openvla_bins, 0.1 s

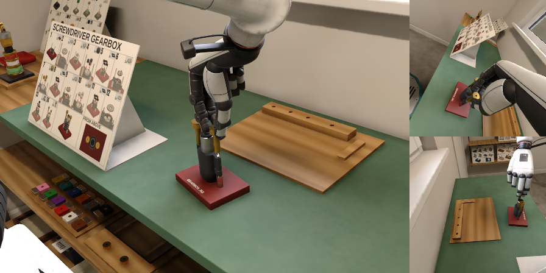R 20 -22 865, 7 87 49, -44 -42 80, 15, tips 22 48 177, 34 84 178, 8 85 178, -15 61 80, -31 60 72. Base. Camera 566, -8 -87 -49

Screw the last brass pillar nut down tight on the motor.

128 130 129 128 128 128 0 128 128 128 128 128 128 128 128 128 128 128 128 128 128 128 128 128 128
